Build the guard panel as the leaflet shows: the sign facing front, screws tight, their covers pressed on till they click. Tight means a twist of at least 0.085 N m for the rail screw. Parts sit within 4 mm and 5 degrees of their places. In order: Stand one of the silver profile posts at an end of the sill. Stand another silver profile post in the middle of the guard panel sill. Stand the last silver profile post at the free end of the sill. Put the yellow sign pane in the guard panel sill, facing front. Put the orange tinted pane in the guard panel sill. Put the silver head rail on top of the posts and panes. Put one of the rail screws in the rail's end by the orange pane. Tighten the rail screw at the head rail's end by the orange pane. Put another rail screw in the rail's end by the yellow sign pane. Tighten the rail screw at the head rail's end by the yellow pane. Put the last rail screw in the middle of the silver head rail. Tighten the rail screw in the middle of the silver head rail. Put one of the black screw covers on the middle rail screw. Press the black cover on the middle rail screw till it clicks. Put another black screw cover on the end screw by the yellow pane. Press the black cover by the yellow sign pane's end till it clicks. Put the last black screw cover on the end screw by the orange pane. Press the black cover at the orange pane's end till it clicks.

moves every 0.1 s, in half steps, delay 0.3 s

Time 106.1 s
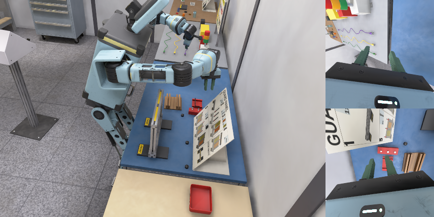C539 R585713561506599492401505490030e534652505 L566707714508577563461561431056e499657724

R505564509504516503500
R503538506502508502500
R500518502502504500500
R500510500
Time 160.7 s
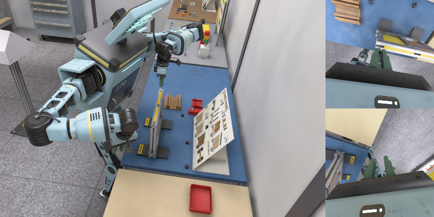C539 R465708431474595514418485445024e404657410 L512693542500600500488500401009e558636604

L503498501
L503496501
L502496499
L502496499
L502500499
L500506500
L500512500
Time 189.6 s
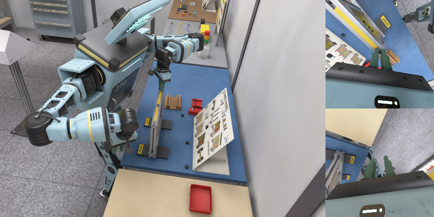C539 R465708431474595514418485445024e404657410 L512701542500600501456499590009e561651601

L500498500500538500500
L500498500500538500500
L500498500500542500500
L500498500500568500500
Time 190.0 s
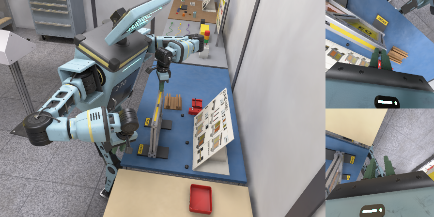C539 R465708431474595514418485445024e404657410 L512701542500600501483499599009e562652600

L500498500500596500500e501508497
L500498500500608500500
L500500500501610502500
L500500500501612502500
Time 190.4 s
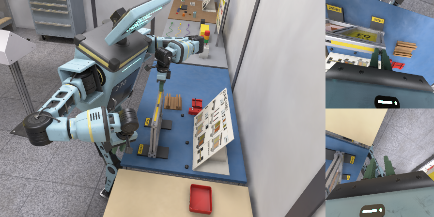C539 R465708431474595514418485445024e404657410 L512701542500600501521499598009e562655600

L500498500500612500500e501510497
L500498500500612500500
L500498500500612500500
L500498500500612500500
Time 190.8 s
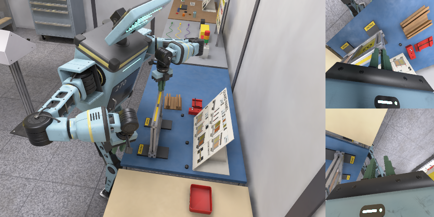C539 R465708431474595514418485445024e404657410 L512701542500600501586500551009e562658599

L500498500500604500500
L500498500500566500500e500504500
L500500500500524500500
hold
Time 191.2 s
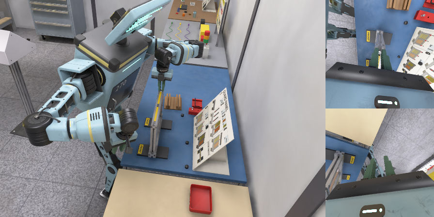C539 R465708431474595514418485445024e404657410 L512701542500600501595500470009e562661598

hold
hold
L500498500500498500515
L500498500500490500509
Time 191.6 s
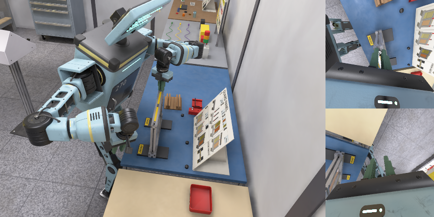C539 R465708431474595514418485445024e404657410 L512701542500600500582500443009e562662598

L500498500500450500500
L500500500500408500500
L500500500498388501500
L500498500498384501500e500480509
L501498502500386500500
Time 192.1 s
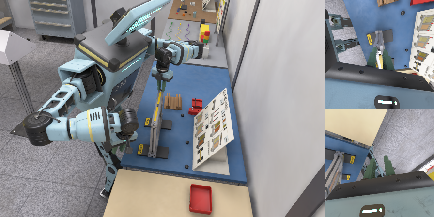C539 R465708431474595514418485445024e404657410 L512701542500600500590500457018e562661598

L500500500500386500500
L500500500500384500500
L500500500500384500500e500480504
L500500500500384500500
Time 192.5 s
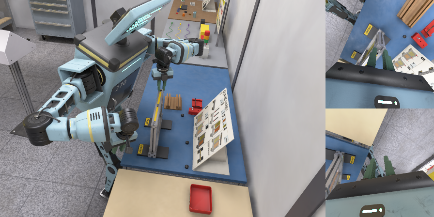C539 R465708431474595514418486445024e404657410 L512701542500600500592500539018e562658600

L500500500500384500500
L500500500500384500500
L500500500500384500500e497478504
L500500500500384500500
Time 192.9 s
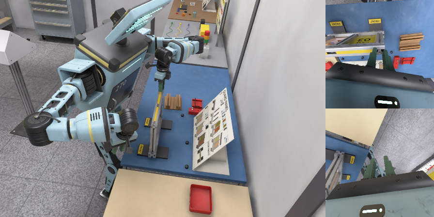C539 R465708431474595514418485445024e404657410 L512701542500600500529500596018e562654601

L500498500500384500500
L500500500500386500500
L502500499500384500500e497478504
L500500500500384500500
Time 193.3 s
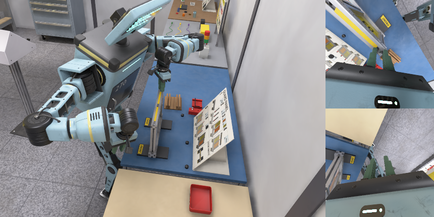C539 R465708431474595514418486445024e404657410 L512701542500600500446500584018e561650601

L500500500500386500500
L498500501500386500500
L500500500500392500500e495476503
L500498500500432500500
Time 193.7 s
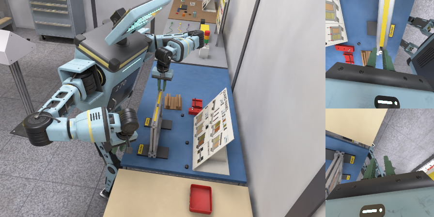C539 R465708431474595514418485445024e404657410 L512701542500600500401500513018e561646602

L500498500500476500500
hold
hold
L500500500500502500482
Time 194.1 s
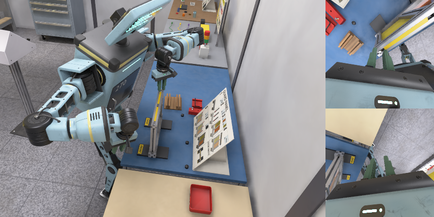C539 R465708431474595514418486445024e404657410 L512701542500600501417501445018e560642602

L500500500500510500500
L500500500500550500500
L500500500500590500500
L500500500500608500500
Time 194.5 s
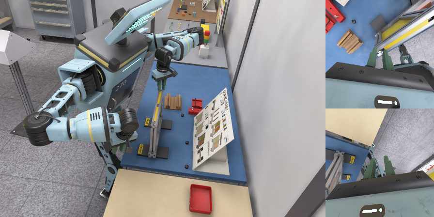C539 R465708431474595514418485445024e404657410 L512701542500600501417500444015e560642602

L500500500500612500500
L500500500500614500500e504518498
L500500500500614500500
L500500500500614500500
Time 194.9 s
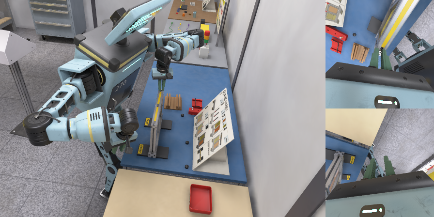C539 R465708431474595514418485445024e404657410 L512701542500600500400500496008e561646602

L500500500501608502500e501514497
L500500500500580500500
L500500500500552500500
L500500500500540500500
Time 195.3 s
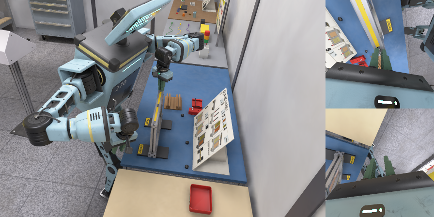C539 R465708431474595514418485445024e404657410 L512701542500600500431500573008e561651601

L502500499500538500500
L502500499500538500500
L500500500500536500500
L500500500500536500500
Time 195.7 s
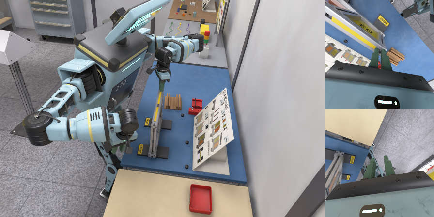C539 R465708431474595514418485445024e404657410 L512701542499600500472499596008e562652601

L500500500500538500500
L500500500500538500500
L500500500500492500500
hold
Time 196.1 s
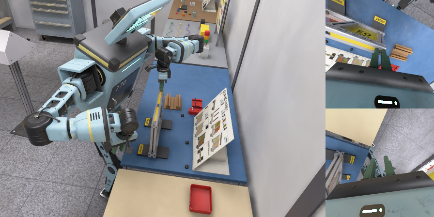C539 R465708431474595514418485445024e404657410 L512701542499600500500500600008e562654601

hold
hold
hold
L500500500500524500500
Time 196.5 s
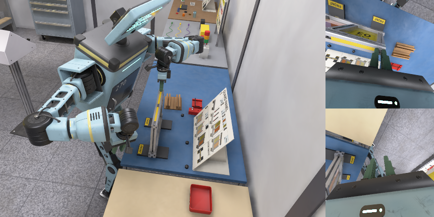C539 R465708431474595514418485445024e404657410 L512701542499600500504500600008e562654601

L500500500500550500500
L500500500500560500500
L500500500500560500500
L500500500500560500500
L500500500500560500500e499502498
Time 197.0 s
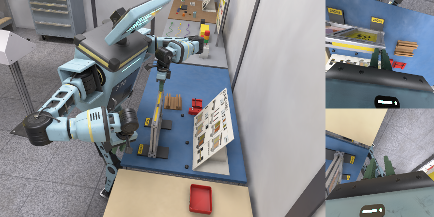C539 R465708431474595514418485445024e404657410 L512701542499600500522500598008e562655601

L500500500500560500500
L500500500500562500500
L500500500500562500500
L500500500500560500500
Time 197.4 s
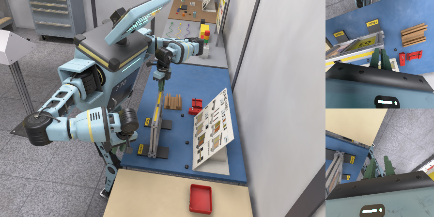C539 R465708431474595514418485445024e404657410 L512701542499600500562500578007e562657600

L500500500500560500500
L500500500500562500500
L500500500500562500500e500498500
L500500500500562500500e500476504
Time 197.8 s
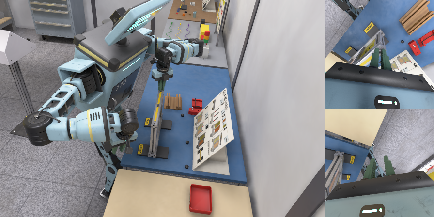C539 R465708431474595514418485445024e404657410 L512701542499600500590500543007e562659600

L500500500500562500500
L500500500500562500500e501496502
L500500500500560500500
L500500500500556500500
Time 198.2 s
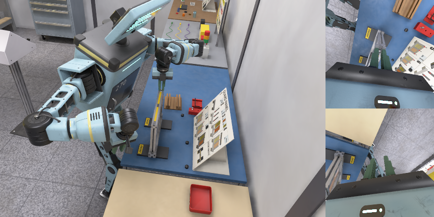C539 R465708431474595514418485445024e404657410 L512701542500600500600500499008e562658600

L500500500500536500500
hold
hold
hold
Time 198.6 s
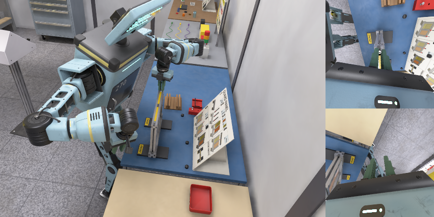C539 R465708431474595514418485445024e404657410 L512701542499600501590501455008e562659600

L500500500500500500516
hold
hold
hold
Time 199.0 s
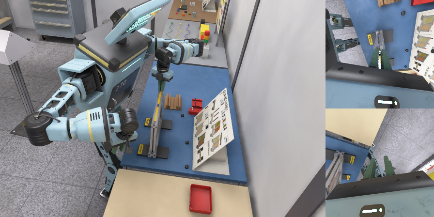C539 R465708431474595514418485445024e404657410 L512701542499600501587501450008e562659599

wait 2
L500492500
L500484500500498500500
L504478503500492500500
L509476504500484500500
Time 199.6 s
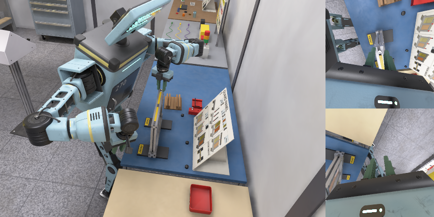C539 R465708431474595514418485445024e404657410 L512700542499600501587501450024e562659599

L518486509500468500500
L530502514500448500504
L542522519499428498500e498502553
L548538522501414497500
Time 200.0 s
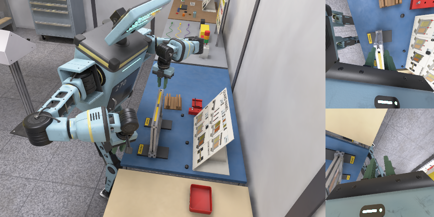C539 R465708431474595514418486445024e404657410 L513696543499600500591501459024e562656601

L549544524500408500500
L551548525500406500500
L551548525500406500500
L551548525500406500500e488520554
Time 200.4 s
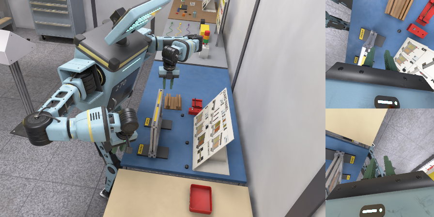C539 R465708431474595514418486445024e404657410 L522701547500600501599500513028e562657611

L551548525501404497503e487516549
L551546525501404497500
L551548525500404500500
L551548525500406500497
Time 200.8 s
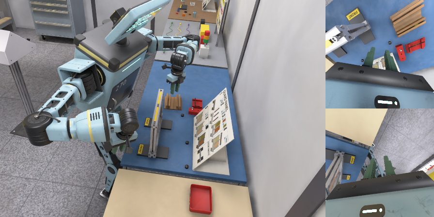C539 R465708431474595514418486445024e404657410 L534712552499600500566500575028e559663624

L551548525501406497500
L553548524501406497500
L551546523500406500500e486514530
L551546525500404500500e487510527
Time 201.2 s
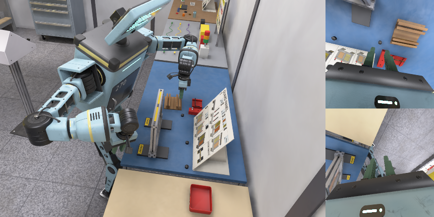C539 R465708431474595514418486445024e404657410 L545723558499600501500499600028e556668633

L551548525499404498500e487514523
L551548523499408498504e489516517
L545542522500418500500
L539534518502430499500
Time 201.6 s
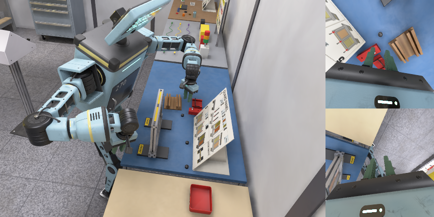C539 R465708431474595514418486445024e404657410 L556733563499600501434499575028e553671639

L526522511501450497500
L514514506499472498500
L509506504500486500500
L504504503500492500503
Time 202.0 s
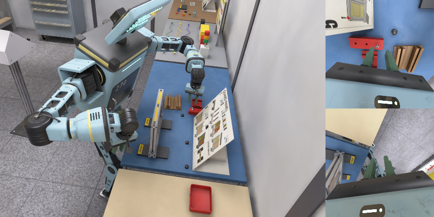C539 R465708431474595514418485445024e404657410 L565742567499600501403499526032e551675642

hold
L500502500500500500496
L500500500500500500500
L500500500
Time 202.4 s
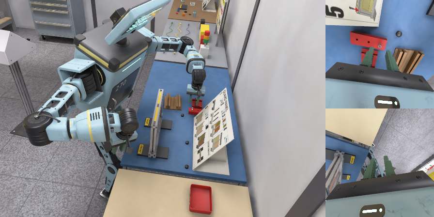C539 R465708431474595514418486445024e404657410 L567743568500600500401500515035e551675642

hold
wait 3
L500510500
L499520498
L499532498
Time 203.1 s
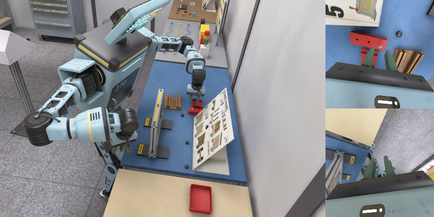C539 R465708431474595514418485445024e404657410 L567743568500600500401500515030e551676642

L501536497
L500532500
L500520500
L500510500
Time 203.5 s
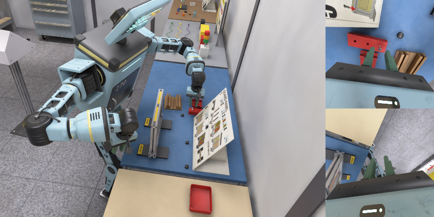C539 R465708431474595514418485445024e404657410 L567748568499600501401499516030e551677642

hold
hold
L500500500499500498470
hold
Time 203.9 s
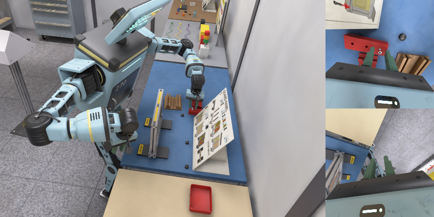C539 R465708431474595514418485445024e404657410 L567752568500600500401500515030e551679641

hold
hold
hold
hold
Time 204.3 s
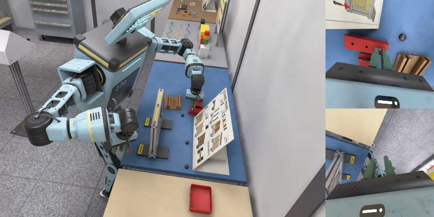C539 R465708431474595514418485445024e404657410 L567752568500600500401500515009e550679641

L500494500
L500488500
L500478500
L500472500
L500462500
L499456498501498502500e504478503
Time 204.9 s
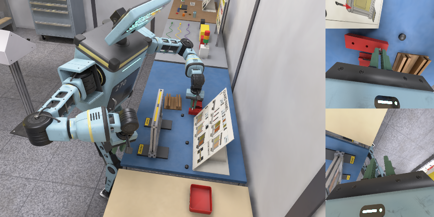C539 R465708431474595514418485445024e404657410 L567751568500600500401500516008e550679642

L494444492501490502500e506474499
L485432485500482500500
L477416478500472500500
L471402470500462500500
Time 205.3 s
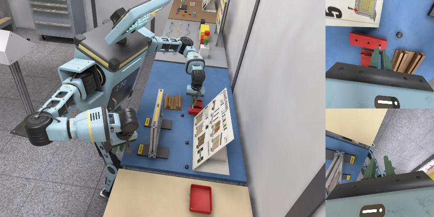C539 R465708431474595514418485445024e404657410 L567743568500600500401500515008e551676642

L465394464501456502500
L464392462501454502500e521460462
L462388461498452501500e521452458
L461390460498450501500e520450451
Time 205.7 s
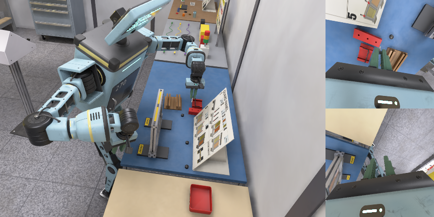C539 R465708431474595514418485445024e404657410 L562725563500600500400500494008e553670640

L457400457501450502500
L452412451501452502500e516440435
L442436440501452502500e512434433
L433458429500450500500e509444418
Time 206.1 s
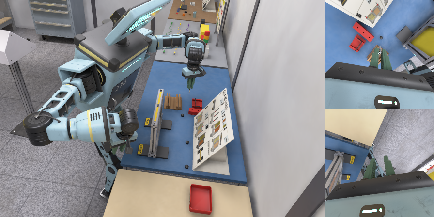C539 R465708431474595514418485445024e404657410 L554701555500600499409500459008e557661631

L422478419500450500500e508462403
L416494413498452501500e501468394
L414500409498452501500e493472388
L415500411498450501500
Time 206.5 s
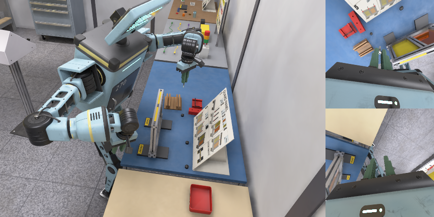C539 R465708431474595514418485445024e404657410 L542686542500600500429500429008e560648615

L417504415498452501500
L422506419498456501500
L436510434498464501500
L454512452498474501500
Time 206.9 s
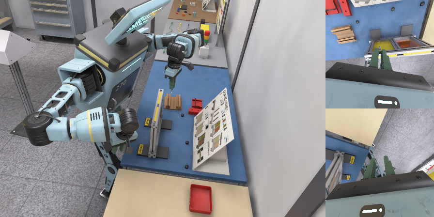C539 R465708431474595514418485445024e404657410 L523686523500600500460500409008e559641591

L475512475498486501500
L490510489500494500500
L498508496500498500500
L499504498
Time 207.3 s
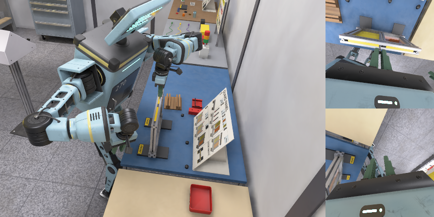C539 R464708431474595514418485445024e404657410 L509687509500600500485500401008e553639573

hold
hold
hold
hold
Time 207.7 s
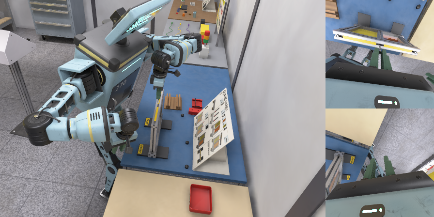C539 R465708431474595514418485445024e404657410 L508689507500600500488500401008e552639571

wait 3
L500502500
L500504500
L502506499
L502506499
L503508501
L501510502
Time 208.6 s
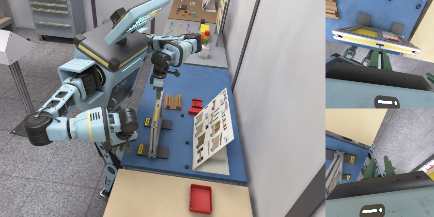C539 R465708431474595514418485445024e404657410 L508690507500600500488500401008e552639571

L500510500
L499510498
L500510500
L500512500
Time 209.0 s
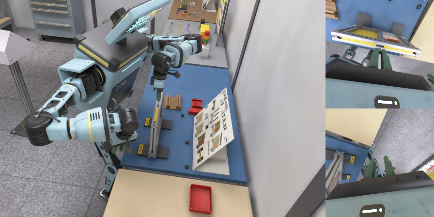C539 R465708431474595514418485445024e404657410 L508692507500600500488500401008e553640571

L500510500
L500510500
L500510500
L500512500
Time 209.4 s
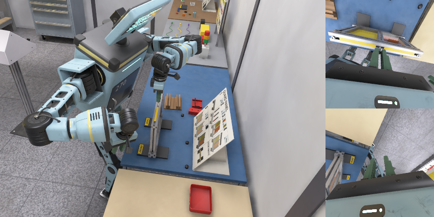C539 R465708431474595514418485445024e404657410 L508694507500600500488500401008e553642571

L500512500
L500510500
L500510500
L500510500
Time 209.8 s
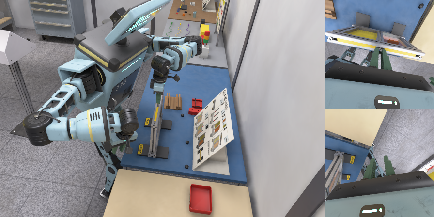C539 R465708431474595514418485445024e404657410 L508696507500600500488500401008e553643570

L500512500
L500510500
L500510500
L500510500e500498500
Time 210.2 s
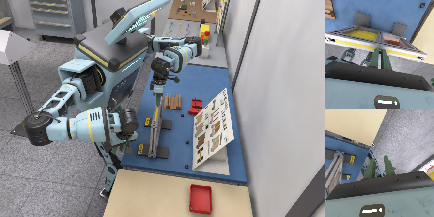C539 R465708431474595514418485445024e404657410 L508699507500600500488500401008e553644570

L500510500500498500500
L500504500
L500500500500500500500
hold
